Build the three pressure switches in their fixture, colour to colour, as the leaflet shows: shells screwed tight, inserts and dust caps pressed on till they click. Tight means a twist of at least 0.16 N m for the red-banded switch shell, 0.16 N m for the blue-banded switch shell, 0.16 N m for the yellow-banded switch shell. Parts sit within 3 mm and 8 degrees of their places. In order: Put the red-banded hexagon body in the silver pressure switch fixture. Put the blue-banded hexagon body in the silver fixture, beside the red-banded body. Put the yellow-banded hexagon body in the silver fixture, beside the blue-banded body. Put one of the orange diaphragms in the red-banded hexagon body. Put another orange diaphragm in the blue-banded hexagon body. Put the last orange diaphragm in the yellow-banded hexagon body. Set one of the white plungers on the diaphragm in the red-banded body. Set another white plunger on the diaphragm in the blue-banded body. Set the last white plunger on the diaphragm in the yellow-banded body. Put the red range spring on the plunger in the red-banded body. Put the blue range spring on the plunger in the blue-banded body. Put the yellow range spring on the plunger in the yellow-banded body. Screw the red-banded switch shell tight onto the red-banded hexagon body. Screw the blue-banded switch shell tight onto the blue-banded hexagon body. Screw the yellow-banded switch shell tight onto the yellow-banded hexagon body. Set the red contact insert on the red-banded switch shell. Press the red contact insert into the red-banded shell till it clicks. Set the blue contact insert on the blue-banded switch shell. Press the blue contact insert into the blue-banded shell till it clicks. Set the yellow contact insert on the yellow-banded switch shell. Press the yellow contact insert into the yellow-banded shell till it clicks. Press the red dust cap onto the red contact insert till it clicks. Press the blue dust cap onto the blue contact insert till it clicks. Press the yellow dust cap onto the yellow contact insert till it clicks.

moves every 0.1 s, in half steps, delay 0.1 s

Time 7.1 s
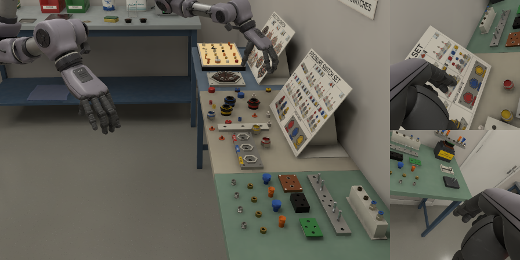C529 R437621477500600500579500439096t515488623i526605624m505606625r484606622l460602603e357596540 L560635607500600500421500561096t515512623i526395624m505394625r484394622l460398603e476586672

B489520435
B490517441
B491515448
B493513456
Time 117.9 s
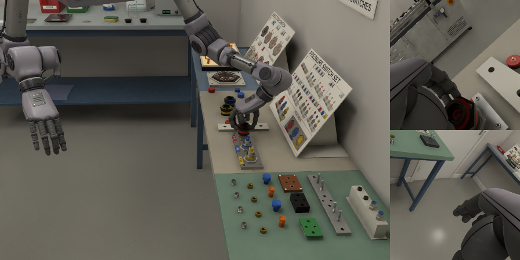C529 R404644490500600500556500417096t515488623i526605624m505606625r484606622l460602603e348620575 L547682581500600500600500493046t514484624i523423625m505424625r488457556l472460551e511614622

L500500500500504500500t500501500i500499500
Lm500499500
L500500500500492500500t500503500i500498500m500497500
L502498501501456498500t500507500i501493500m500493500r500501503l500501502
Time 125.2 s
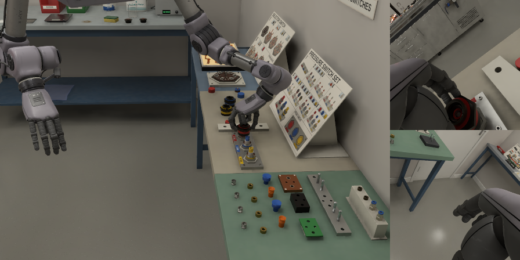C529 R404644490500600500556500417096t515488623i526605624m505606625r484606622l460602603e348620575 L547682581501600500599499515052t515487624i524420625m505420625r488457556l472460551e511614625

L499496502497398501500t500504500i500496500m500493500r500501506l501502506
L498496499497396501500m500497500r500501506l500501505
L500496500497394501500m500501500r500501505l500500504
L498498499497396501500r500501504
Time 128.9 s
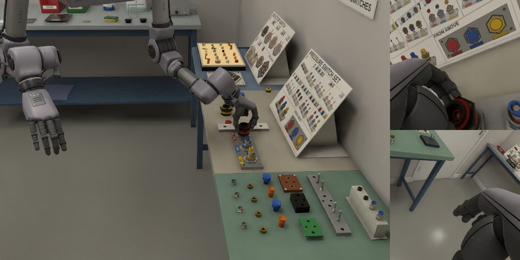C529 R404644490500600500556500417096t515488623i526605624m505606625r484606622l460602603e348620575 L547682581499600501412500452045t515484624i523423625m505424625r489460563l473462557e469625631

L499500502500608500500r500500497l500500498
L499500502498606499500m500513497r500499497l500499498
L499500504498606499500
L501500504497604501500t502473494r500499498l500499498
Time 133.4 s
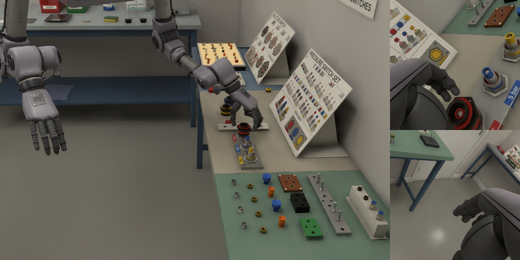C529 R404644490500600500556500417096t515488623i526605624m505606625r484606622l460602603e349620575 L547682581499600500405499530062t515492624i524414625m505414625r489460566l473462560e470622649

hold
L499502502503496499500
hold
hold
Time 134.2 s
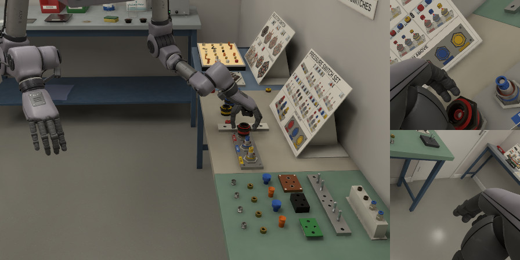C529 R404644490500600500556500417096t515488623i526605624m505606625r484606622l460602603e348620575 L547682581500600500400500502059t515490624i524416625m505416625r489460566l473462560e468624642

L500502500500494500500t500496500i500505500m500505500
L500502500500496500500t500496500i500505500m500505500
Lt500496500i500505500m500505500
L500500500500504500500t501500500i500501500m500501500
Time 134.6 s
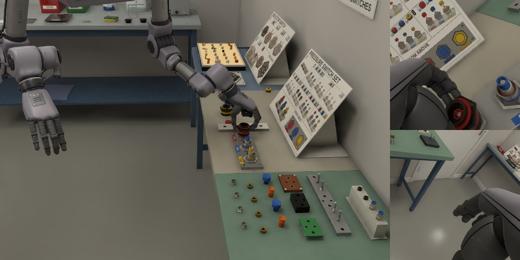C529 R404644490500600500556500417096t515488623i526605624m505606625r484606622l460602603e348620575 L547682581500600500400500498049t515486624i523422625m505422625r489460566l473462560e468624641

L500500500500542500500t501490499i500504500m500504499r500500499l500500499
L499502502500584500500t502480497i499509499m500508498r500500497l500500497
L499500502500604500500t502473494i499513498m500511497
L500500500500608500500m500511497r500500497
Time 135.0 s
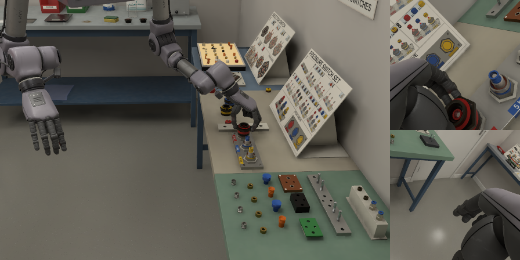C529 R404644490500600500556500417096t515488623i526605624m505606625r484606622l460602603e348620575 L547683581500600501404500528046t515484624i523423626m505424625r489460565l473462559e470623648

L500500500498608499500t501474494i499515497m500513496r500500497l500500498
L499500502497608501500l500500498
L501500503499608502500r500500497l500500498
L501500503499606502500r500499497l500500498
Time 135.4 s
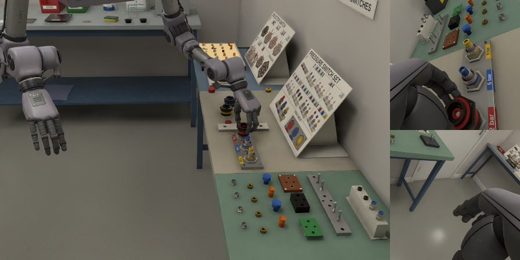C529 R404644490500600500556500417096t515488623i526605624m505606625r484606622l460602603e348620575 L547683581501600501454500589045t515483624i523423625m505424625r489460561l473462556e485616663

L501500503499608502500
L501500503499606502500r500499497l500499498
L501498503501610503500
L501498503501604503500
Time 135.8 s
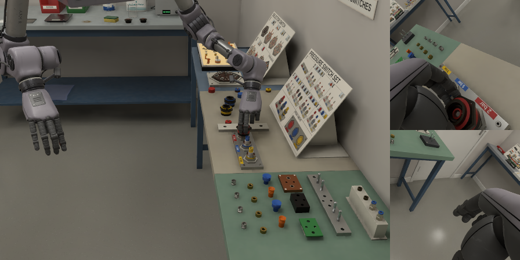C529 R404644490500600500556500417096t515488623i526605624m505606625r484606622l460602603e348620575 L547683581501600500521499598045t515483624i523423625m505424625r488459558l473462554e505610660

L502500501499576502500r500499499l500499498
L502498501499546502500
L499498502502530501500
L501500503502526501500
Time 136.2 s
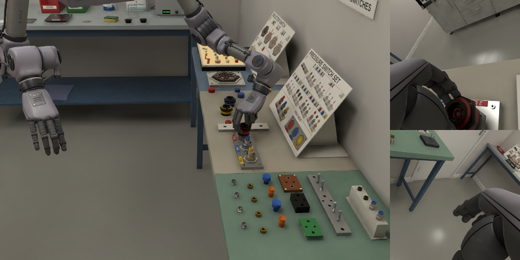C529 R404644490500600500556500417096t515488623i526605624m505606625r484606622l460602603e349620575 L547683581500600499576500564045t516483624i523423625m505424625r488458556l472461551e511612646

L501500503502522501500
L501500503502514501500
L499498502500510500500
L499498502500510500500
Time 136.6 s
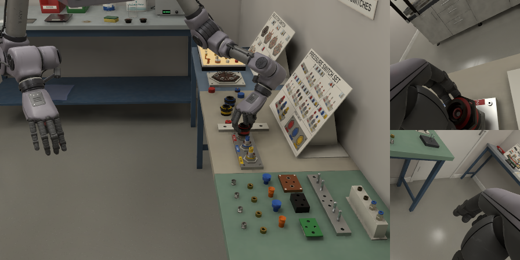C529 R404644490500600500556500417096t515488623i526605624m505606625r484606622l460602603e349620575 L547683581500600499585500553045t516483624i523422625m505424625r488458556l472461551e512613641

L501500503502512501500t499474494m500512497r500499500l500499500
L501500503502510501500
L499498502500510500500
L501500503500500500500
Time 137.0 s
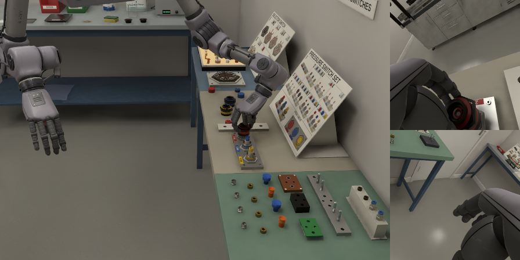C529 R404644490500600500556500417096t515488623i526605624m505606625r484606622l460602603e348620575 L547683581500600500588500547045t516483624i523422625m505424625r488457556l472460551e512613639

hold
hold
hold
Lt499474494
Lt499475495
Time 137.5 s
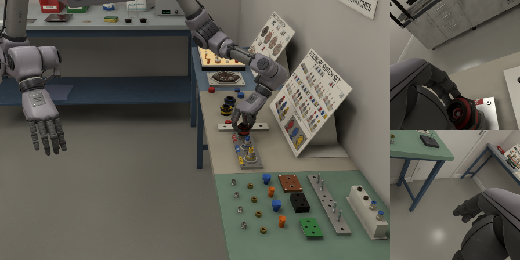C529 R404644490500600500556500417096t515488623i526605624m505606625r484606622l460602603e348620575 L547683581500600500588501548045t515483624i523422625m505424625r488457556l472460551e512613639

Lt499488498i500507499m500506499
L500500500500504500500t501500500i500500501m500501500
L502500501500502500500t500501500i500499500m500499500
L500500500500498500500
L499500502t499500500i500500499m500499500
Lt500501500i500499500m500499500
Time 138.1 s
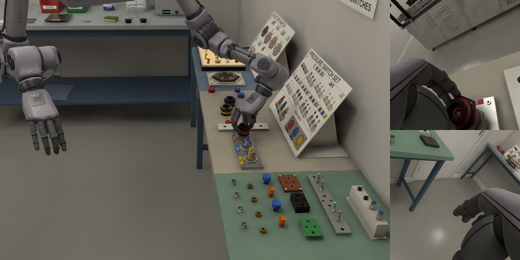C529 R404644490500600500556500417096t515488623i526605624m505606625r484606622l460602603e348620575 L547683581499600500588501548049t516485625i523420626m505422625r488457556l472460551e512613639

L502486501500498500500t500506500i500495500m500495500r500501501l500500501
L502466501500494500500t500510500i501491500m500491500r500502505l500501504
L500458513501474498500i501491500m500490500r500503506l500501504
L498468531500446500500t499505500i500495500m500494500r500502507l500501504
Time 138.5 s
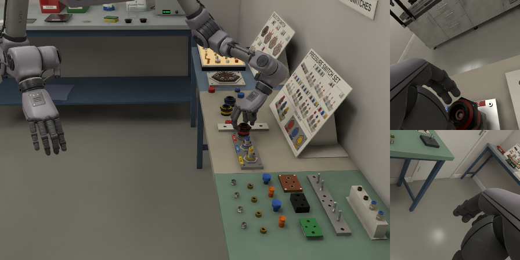C529 R404644490500600500556500417096t515488623i526605624m505606625r484606622l460602603e348620575 L548679581500600500587500550058t516490625i524416625m505417625r488458557l472460552e513612642

L496478547499430502500i500499500r500501505l500501504
L495484556499424502500r500500504l500501504
L494490559498422499500l500501503
L493496561498422499500
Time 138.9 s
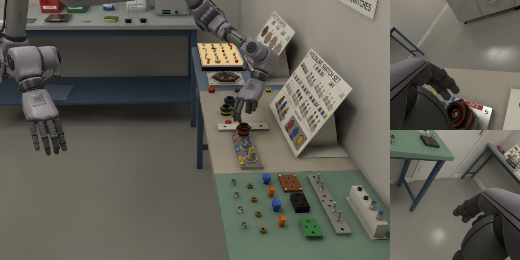C529 R404644490500600500556500417096t515488623i526605624m505606625r484606622l460602603e348620575 L547674590500600501556499583069t515495625i524411625m505412625r489460565l473462558e514601667

L493498561498424499500
L494498559498426499500
L495500557498428499500
L494500553498432499500
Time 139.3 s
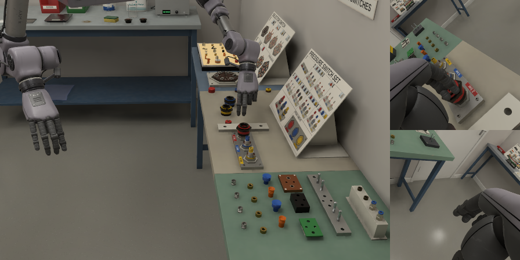C529 R404644490500600500556500417096t515488623i526605624m505606625r484606622l460602603e348620575 L546673603500600501503499600069t515495625i524411625m505412625r489460566l473462559e513583687

L495500551498434499500
L495502551498436499500
L494504553498434499500
L493506557499430497500
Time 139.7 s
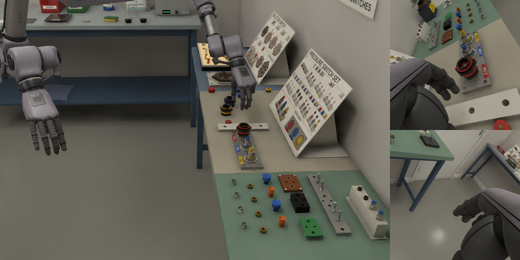C529 R404644490500600500556500417096t515488623i526605624m505606625r484606622l460602603e348620575 L545673614499600500455499589069t515495625i524411625m505412625r489460566l473462559e503580696

L493508561501426498500
L495508562501426498500
L496506560501424498500
L495506562500422500500
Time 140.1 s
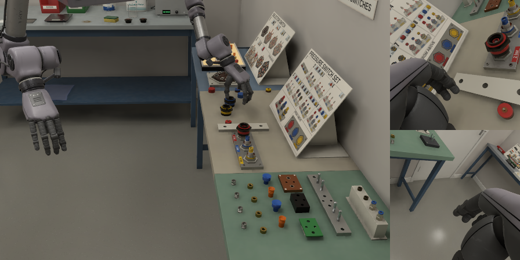C529 R404644490500600500556500417096t515488623i526605624m505606625r484606622l460602603e348620575 L543674626500600500416500554069t515495625i524411625m505412625r489460566l473462559e493580700

L494508559500426500500
L496508560501426498500
L496510560502424501500
L496512558502426501500
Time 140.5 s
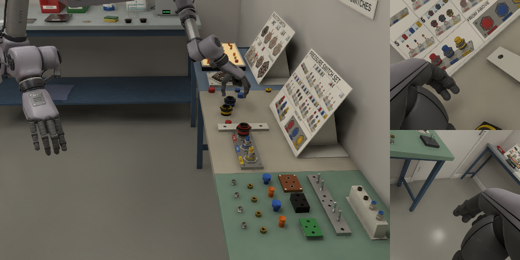C529 R404644490500600500556500417096t515488623i526605624m505606625r484606622l460602603e348620575 L542675639500600499400500499069t515495625i524411625m505412625r489460566l473462559e484583700

L496512558502426501500
L494512553502424501500
L496514547502424501500
L497516539502432501500
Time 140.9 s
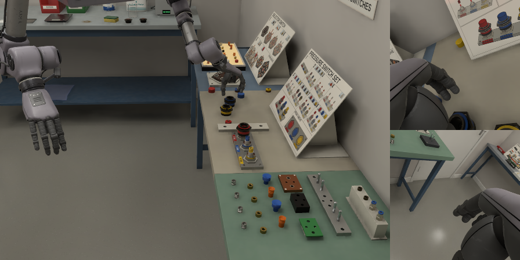C529 R404644490500600500556500417096t515488623i526605624m505606625r484606622l460602603e348620575 L541677652500600499416500446069t515495625i524411625m505412625r489460566l473462559e481588698

L498518531502442501500
L498514518502464501500
L498506506502486501500
hold
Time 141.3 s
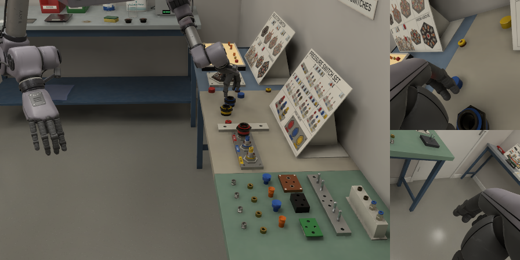C529 R404644490500600500556500417096t515488623i526605624m505606625r484606622l460602603e348620575 L541681658501600499445500417069t515495625i524411625m505412625r489460566l473462559e482592694

hold
L501514498i500501500m500501500
L500530500499502502500t500496500i500505500m500505500
L500536500
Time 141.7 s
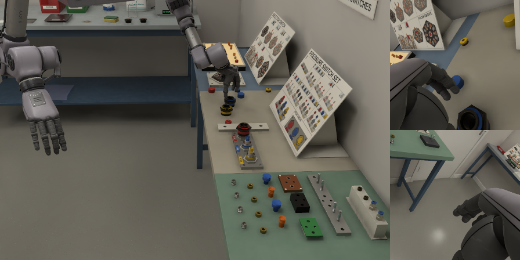C529 R404644490500600500556500417096t515488623i526605624m505606625r484606622l460602603e348620575 L541682658500600500446500416069t515495625i524411625m505412625r489460566l473462559e482594693

L500532500500502500500t500496500i500505500m500505500
L500526500t500496500i500505500m500505500
L498520499i500505500m500505500
L500512500t500496500i500505500m500505500
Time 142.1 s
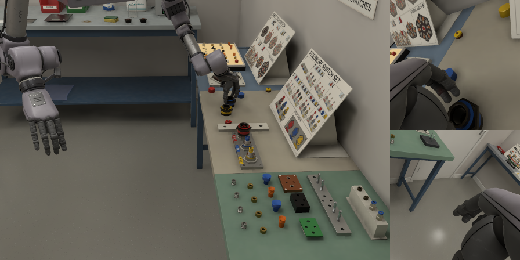C529 R404644490500600500556500417096t515488623i526605624m505606625r484606622l460602603e349620575 L540689658500600500445499417058t515491625i524417625m505418626r489460566l473462559e478599689

Lt500496500i500505500m500505500
Lt500496500i500505500m500505500
Lt500496500i500505500m500505500
Lt500499500i500501500m500501500
L500498500t501489498i500504499m500504498r500500499l500500499
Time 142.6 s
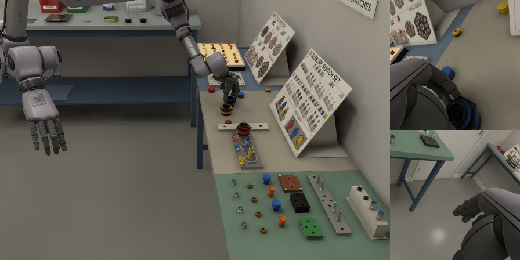C529 R404644490500600500556500417096t515488623i526605624m505606625r484606622l460602603e348620575 L540690658500600500445500417048t515487625i523424626m505425626r489460566l473462559e477600688

L501492498t501479496i499508498m500509497r500500497l500500497
L501472492500504500500t502473495i499512498m500513496
L502452482500508500500r500500497
L505444457500510500500t502474495i499514498m500514496r500500497l500500498
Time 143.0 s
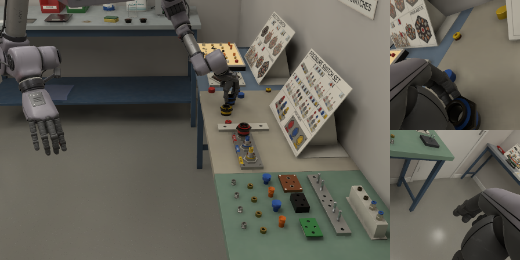C529 R404644490500600500556500417096t515488623i526605624m505606625r484606622l460602603e348620575 L541688657500600500444500417045t515485624i523424625m505425625r489460563l473462557e478598689

L506444430500510500500l500500498
L505450406500510500500i499514497r500500497l500500498
L509460397500512500500r500499497l500499498
L510470393500512500500
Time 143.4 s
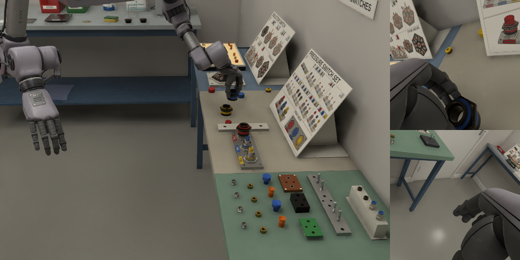C529 R404644490500600500556500417096t515488623i526605624m505606625r484606622l460602603e348620575 L542675641500600500437500423045t515485624i523425625m505425625r489460560l473462554e479601687

L509476391500510500500r500499498l500499498
L507480390500510500500
L509484391500512500500t503473494r500499498l500499498
L509488391500512500500
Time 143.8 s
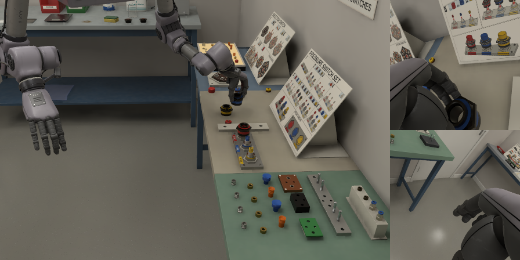C529 R404644490500600500556500417096t515488623i526605624m505606625r484606622l460602603e349620575 L544670618500600500431500428045t514485624i523425625m505425625r488458557l473461552e474616666

L510492389500510500500
L509494391500510500500
L510496389500512500500
L509500391498512499500
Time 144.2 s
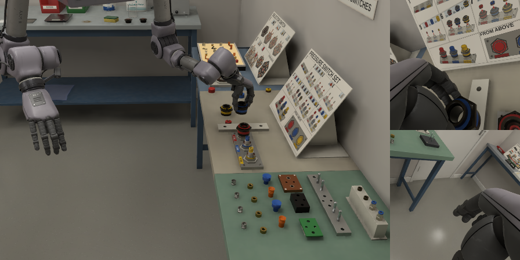C529 R404644490500600500556500417096t515488623i526605624m505606625r484606622l460602603e349620575 L546668594499600500425500434045t515485624i523425625m505425625r488458556l472460551e471624640

L509504391498510499500
L508510399500510500500
L508516405500510500500
L505524432498510499500
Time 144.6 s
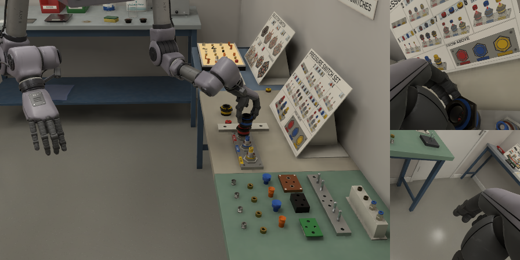C529 R404644490500600500556500417096t515488623i526605624m505606625r484606622l460602603e349620575 L548669571499600501420500440045t515485624i523425625m505425625r488458556l472460551e472625617

L503526456498508499500
L500518481
hold
hold
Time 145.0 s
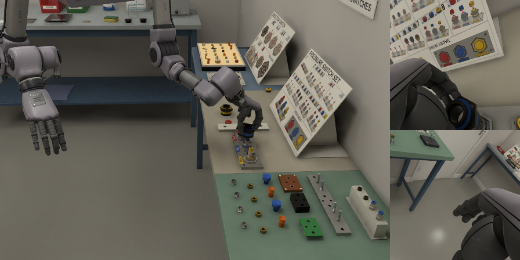C529 R404644490500600500556500417096t515488623i526605624m505606625r484606622l460602603e349620575 L549674562499600500417500444045t515485624i523425625m505425625r488458556l472460551e473623609

hold
L499510502
L499520502
L499524502
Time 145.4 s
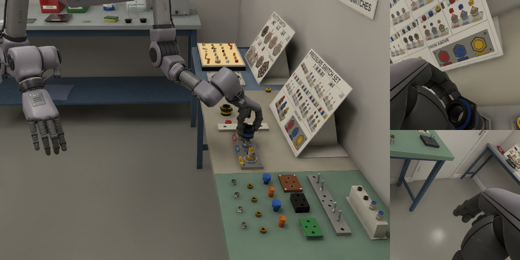C529 R404644490500600500556500417096t515488623i526605624m505606625r484606622l460602603e348620575 L549675562499600500417499444045t515485624i523425625m505425625r488458556l472460551e473623609

L502522501
L502520501
L500516500
L500514500
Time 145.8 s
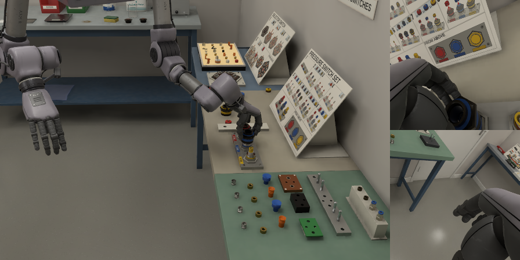C529 R404644490500600500556500417096t515488623i526605624m505606625r484606622l460602603e348620575 L549680563499600500417499444045t515485624i523425625m505425625r488458556l472460551e473623609

L500510500
L500506500
hold
hold
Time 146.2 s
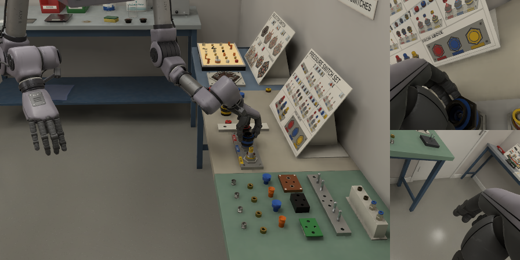C529 R404644490500600500556500417096t515488623i526605624m505606625r484606622l460602603e348620575 L549682563500600500417500444045t515485624i523425625m505425625r488458556l472460551e474623609

L500500500500544500500
L501500498500590500500
L499502502500606500500
L501500498498610499500
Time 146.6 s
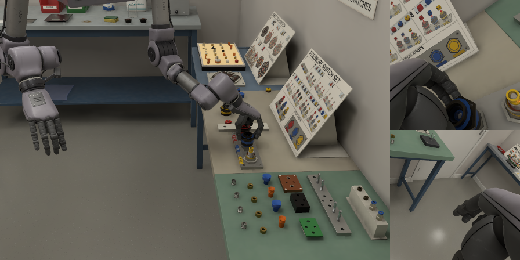C529 R404644490500600500556500417096t515488623i526605624m505606625r484606622l460602603e348620575 L549682562499600500402499482045t515485624i523425625m505425625r488458556l472460551e471624616

L500500500498610499500
L500500500498610499500
L498500499498610499500
L498500499498610499500
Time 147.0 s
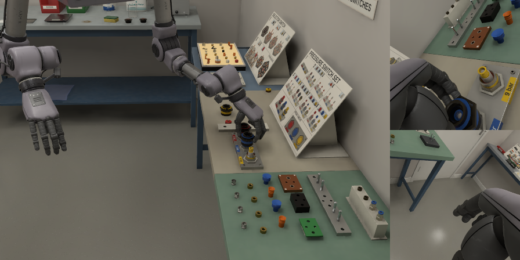C529 R404644490500600500556500417096t515488623i526605624m505606625r484606622l460602603e348620575 L549682562500600501419499559045t515485624i523425625m505425625r488458556l472460551e473625633

L498500499497610501500
L498500499499608502500
L497500501499608502500
L497500501499608502500
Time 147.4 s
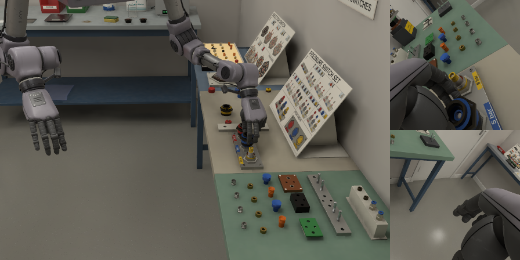C529 R404644490500600500556500417096t515488623i526605624m505606625r484606622l460602603e348620575 L549682562501600501477499597045t515485624i523425625m505425625r488458556l472460551e490621643

L497500501499610502500
L497500501499610502500
L497500501501610503500
L499500502501612503500
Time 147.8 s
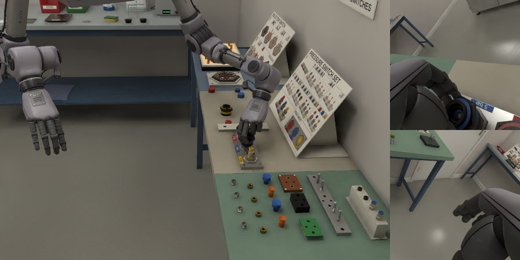C529 R404644490500600500556500417096t515488623i526605624m505606625r484606622l460602603e348620575 L548682562502600500554499584045t515485624i523425625m505425625r488458556l472460551e506617634

L499500504501610503500
L499500504502610501500
L499500504502610501500
L499500504504608501500
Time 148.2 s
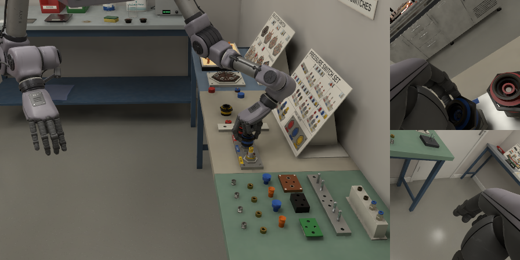C529 R404644490500600500556500417096t515488623i526605624m505606625r484606622l460602603e349620575 L548682562501600499598499518045t515484624i523425625m505425625r488458556l472460551e512612610

L499500504504610499500
L499500502503602499500
L499500502503564499500
L499500502503526499500
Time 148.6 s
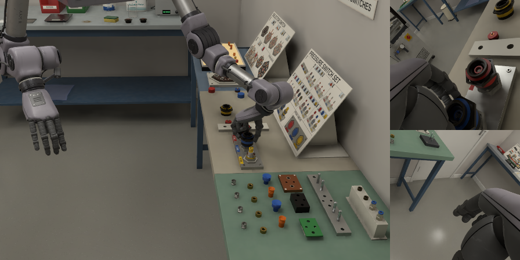C529 R404644490500600500556500417096t515488623i526605624m505606625r484606622l460602603e349620575 L548682562500600499583499445045t515485624i523425625m505425625r488458556l472460551e508607591

L499500502503506499500
hold
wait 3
Lt500486498i500507499m500507499
L500498500500498500500t500499500i500501500m500501500
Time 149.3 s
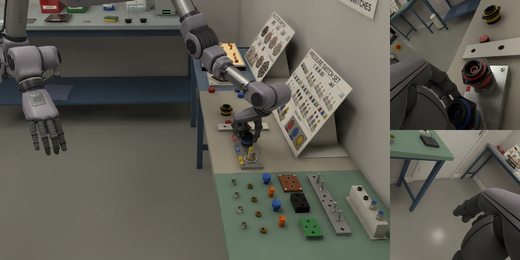C529 R404644490500600500556500417096t515488623i526605624m505606625r484606622l460602603e348620575 L548682562500600500576500435045t515485624i523425625m505425625r488458556l472460551e507607589

L502498501500500500500t500501500i500499500m500499500
L502500501500504500500
L503500499500502500500t501500500i500499500m500499500
L503498499500492500500i500499500m500499500
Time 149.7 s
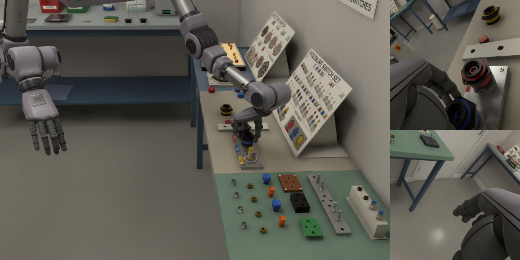C529 R404644490500600500556500417096t515488623i526605624m505606625r484606622l460602603e348620575 L548682562500600500576500435049t515487624i523423625m505424625r488458556l472460551e507607589

L503498499500454500500t500504500i500495500m500495500
L503498499500414500500t500506500i501490500m500490500r500502505l500501504
L502496501500394500500t500505500i501493500m500490499r500503506l501502505
L499496502499392502500t500502500m500493499r500502507l501502506
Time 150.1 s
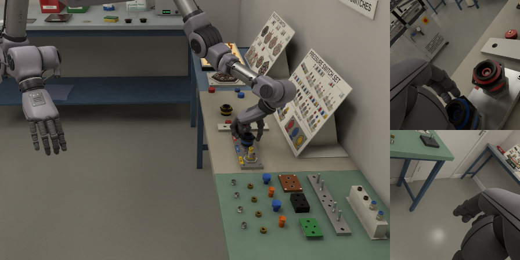C529 R404644490500600500556500417096t515488623i526605624m505606625r484606622l460602603e348620575 L549682562501600501596499472060t515491625i524416625m505416626r488459558l473461553e510607594

L499498502497390501500m500499500r500500505l500501505
L499498502497388501500m500502500r500500504
L497498501497388501500
L498498499497390501500m500502500l500500501
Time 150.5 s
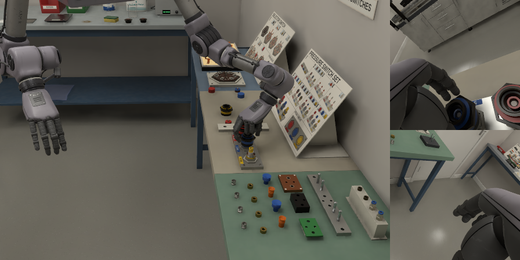C529 R404644490500600500556500417096t515488623i526605624m505606625r484606622l460602603e348620575 L549681562501600502586498551063t515492624i524415625m505413625r489460565l473462559e511613617

L498500499496390501500
L498500499496390501500
L498500499496390499500
L498500499498388499500
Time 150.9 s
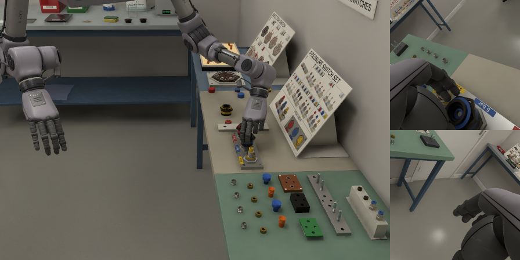C529 R404644490500600500556500417096t515488623i526605624m505606625r484606622l460602603e348620575 L549681562500600502522499598063t515492624i524415625m505415625r489460566l473462559e503617639

L498500499498390499500
L499500497499390497500
L499498497499390496500
L499498497499392496500
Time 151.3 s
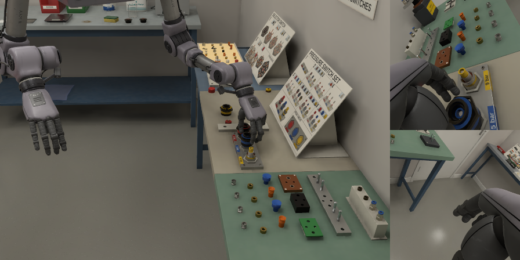C529 R404644490500600500556500417096t515488623i526605624m505606625r484606622l460602603e348620575 L548681562498600501444498583062t515492624i524415625m505415625r489460566l473462559e484623643

L498500499501390498500
L499500497501390498500
L499500497501392496500
L499500497503390497500
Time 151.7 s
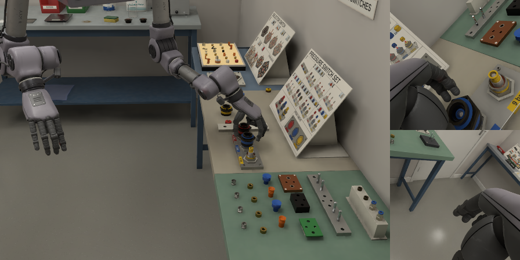C529 R404644490500600500556500417096t515488623i526605624m505606625r484606622l460602603e349620575 L548681563498600499404498526062t515492624i524415625m505415625r489460566l473462559e470625629

L501498498503390499500
L501498498503392499500
L501498498503392499500
L499498497503392499500
